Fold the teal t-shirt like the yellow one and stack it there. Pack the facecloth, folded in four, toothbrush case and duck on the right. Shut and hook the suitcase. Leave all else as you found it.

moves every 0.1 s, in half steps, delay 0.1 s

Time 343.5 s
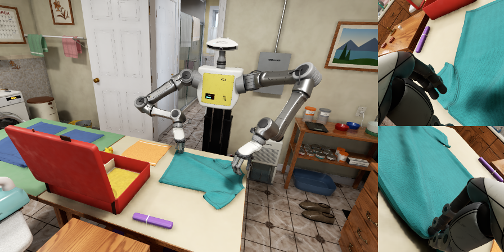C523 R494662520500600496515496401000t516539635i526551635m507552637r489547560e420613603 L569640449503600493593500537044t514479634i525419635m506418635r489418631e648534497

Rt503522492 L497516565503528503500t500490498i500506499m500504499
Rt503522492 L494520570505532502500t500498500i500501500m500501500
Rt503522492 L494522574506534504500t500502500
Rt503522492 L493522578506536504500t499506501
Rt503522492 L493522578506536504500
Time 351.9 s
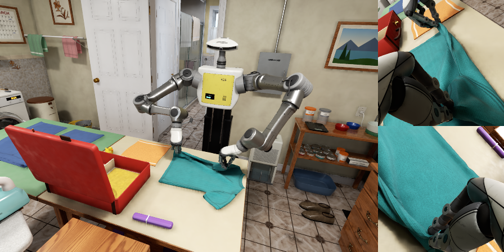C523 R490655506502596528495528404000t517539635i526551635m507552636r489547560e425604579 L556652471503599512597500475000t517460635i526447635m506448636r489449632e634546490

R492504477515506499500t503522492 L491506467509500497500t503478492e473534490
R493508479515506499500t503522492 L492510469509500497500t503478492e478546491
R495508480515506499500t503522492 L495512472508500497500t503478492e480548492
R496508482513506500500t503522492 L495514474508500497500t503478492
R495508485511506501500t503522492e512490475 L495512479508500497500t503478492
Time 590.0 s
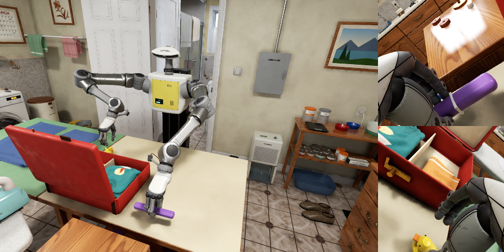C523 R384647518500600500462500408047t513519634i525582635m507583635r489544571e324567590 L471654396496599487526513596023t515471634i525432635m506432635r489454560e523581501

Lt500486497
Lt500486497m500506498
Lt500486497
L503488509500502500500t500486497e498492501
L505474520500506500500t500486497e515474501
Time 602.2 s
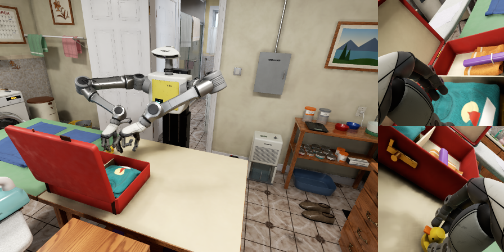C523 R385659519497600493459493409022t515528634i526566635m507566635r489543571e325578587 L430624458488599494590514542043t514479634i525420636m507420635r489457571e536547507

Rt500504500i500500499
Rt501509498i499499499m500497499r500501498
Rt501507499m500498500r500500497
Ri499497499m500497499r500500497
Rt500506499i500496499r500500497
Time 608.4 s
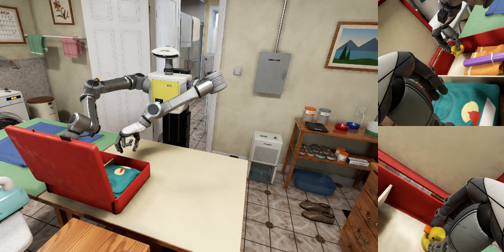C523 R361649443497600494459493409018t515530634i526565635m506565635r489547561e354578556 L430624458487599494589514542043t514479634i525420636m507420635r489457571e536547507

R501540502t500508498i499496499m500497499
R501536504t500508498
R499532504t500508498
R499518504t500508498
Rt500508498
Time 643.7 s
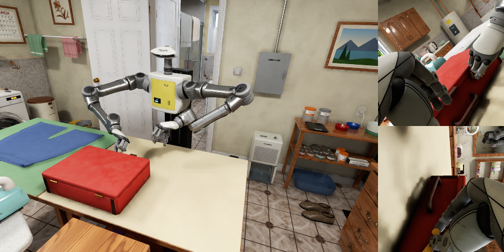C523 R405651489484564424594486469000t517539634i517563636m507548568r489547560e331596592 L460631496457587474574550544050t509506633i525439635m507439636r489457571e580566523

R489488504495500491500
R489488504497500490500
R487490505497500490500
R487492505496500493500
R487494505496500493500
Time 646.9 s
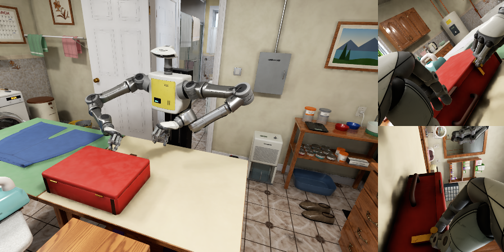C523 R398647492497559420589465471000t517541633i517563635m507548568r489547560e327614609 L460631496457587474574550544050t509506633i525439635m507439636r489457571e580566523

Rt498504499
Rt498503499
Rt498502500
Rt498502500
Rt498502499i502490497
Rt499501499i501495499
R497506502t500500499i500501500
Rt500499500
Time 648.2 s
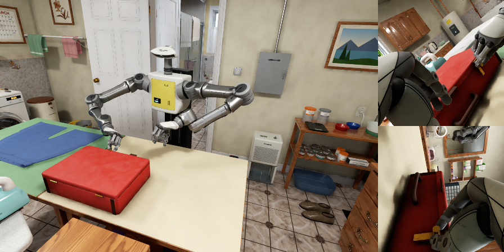C523 R397648492497560420589466471004t517539633i516569635m507548568r489547560e327614609 L459631496457587474575550544050t509506633i525439635m507439636r489457571e580566523

R501496506t498490501i500508500m500499504r500499505
R501494513t499493501i500504500m499499508r500499506
R500492521i500499500m499499508r500499506
R501490527
R503486533t500499500r500499503
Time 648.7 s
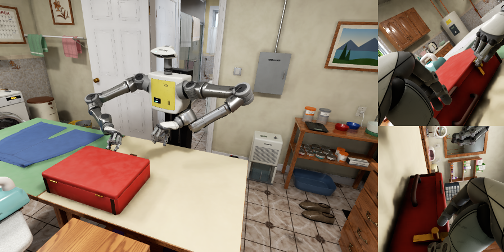C523 R397646495496560420589466471016t515528634i517575635m507547579r489544569e326613611 L459631496457587475575550544050t509506633i525439635m507439636r489457571e580566523

R503484542m500500502r500499502
R503482549m500500501
R503480554
R505480553
R503482546
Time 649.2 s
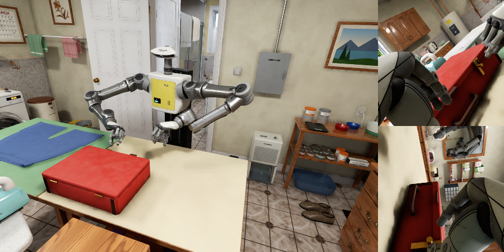C523 R398642506496560420589466470016t515528634i517574635m507547580r489543571e322609619 L459631496457587474575550544050t509506633i525439635m507439636r489457571e580566523

R502486531e490484515
R502494515e495488503
R500498504
hold
hold
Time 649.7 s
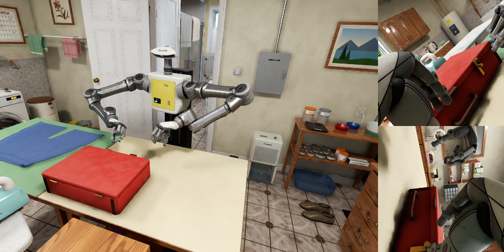C523 R398640510496560420589466471016t515528634i517574635m507547580r489543571e320606621 L459631496457587474575550544050t509506633i525439635m507439636r489457571e580566523

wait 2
Le503516501
R499496505t500497500i500503500 L502498503t503479501i500480500m500479500
R497494511t499493500i500506500 L505498509t503483501i501473500m500472500
R497492518t499490500i500509500 L509494511t502490500i500476500
R494490522t498489500i499511500 L510494513t499504499i500480499m500481499
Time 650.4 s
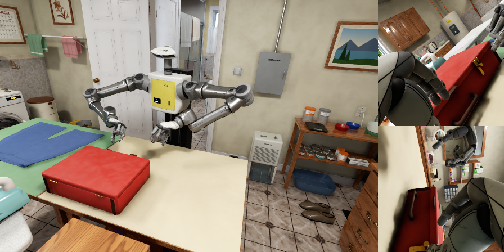C523 R398640511497560420589466471023t514523634i517578635m507547580r489543571e319605622 L460631496457587475575550544056t512490634i525418636m507417636r489457571e581567525

R492488523t498489500i499511500 L511494515t499509500i500485500m500486500
R492488526t498489500i499511500 L513494515t498511500i500485500m500486500
R491488528t498489500i500511500 L515492514t498511500i500488500m500488500
R492486530t498489500i500511500 L514492517t498511499i500491500m500489499
R492486530t498489499i500511500 L515492519t499508499i500492499m500491499
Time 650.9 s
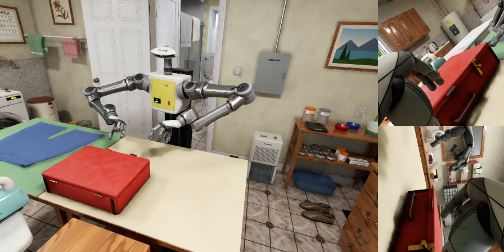C523 R396637517497560420589466471048t511506634i516596636m507547580r489543571e317603628 L463630499457587474574550544093t510504634i525394636m507395636r489457571e584564528

R490484531t498489499i500511500 L518492520
R489484534t499489499i501510499 L518492520
R489482536t499492499i501507499 L518492520
R488484535 L519492521
R488484535 L521492520
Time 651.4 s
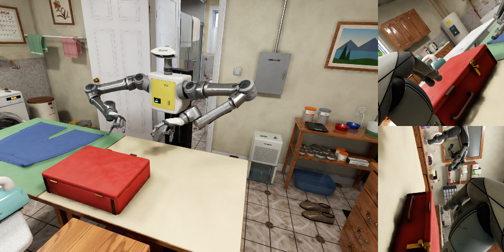C523 R393633526496560420589466471072t509490633i517611635m507547580r489543571e315599637 L468628505457587474574550544103t509510633i525388635m507388635r489457571e588560534

R490484535 L520492519
R490482535 L518492520
R490482535 L519492521
R488484535 L519492521
R489484534 L519492517
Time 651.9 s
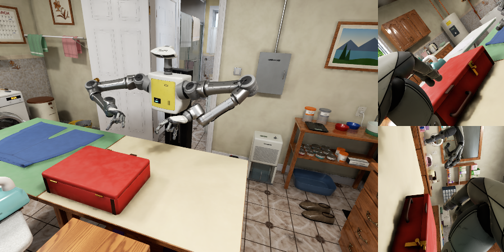C523 R390629535497560420589466471072t509490633i517610635m507547580r489543571e313594647 L473626509457586474574550544103t509510633i525388635m507388635r489457571e590555540

R490486531 L519492517
R492486530 L518492515
R493486527 L516494516e497470515
R494486526 L513494515e490462510
R492490523 L513496518e485454506
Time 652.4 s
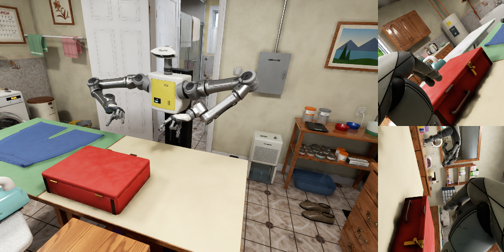C523 R388626541497560420589466471072t509490633i517610635m507547580r489543571e313591655 L477625512457586474574550544103t509510633i525388635m507387635r489457571e591550545

R492490523 L514492520e482452508
R493490520 L510494517e482458505
R496492516 L506496510e490474503
L505498504
L504498502
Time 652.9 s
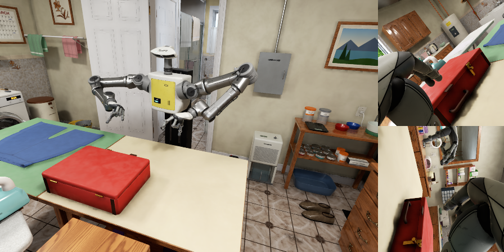C523 R386624546497560420589466471072t509490633i517610635m507547580r489543571e314589660 L479624515457586474574550544103t509510633i525388635m507387635r489457571e587540546

hold
hold
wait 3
L503498501
hold
hold
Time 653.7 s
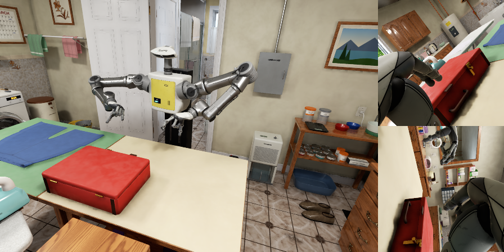C523 R387624546497560420589466471072t509490633i517610635m507547580r489543571e314589660 L480624515457587474574550544103t509510633i525388635m507387635r489457571e587540547

hold
hold
hold
hold
hold
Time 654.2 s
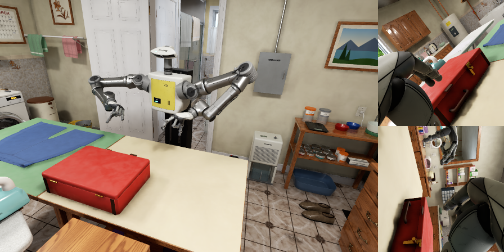C523 R387624546497560420589466471072t509490633i517610635m507547580r489543571e314589660 L480624515457587474575550544103t509510633i525388635m507387635r489457571e587540547

hold
hold
hold
hold
hold
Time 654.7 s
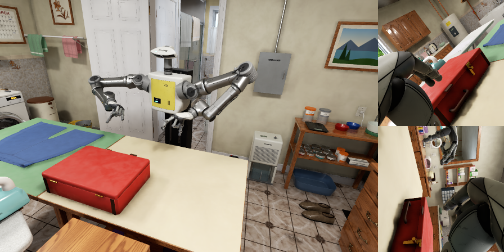C523 R387624546497560420589466471072t509490633i517610635m507547580r489543571e314589660 L480624515457587474575550544103t509510633i525388635m507387635r489457571e587540547

done
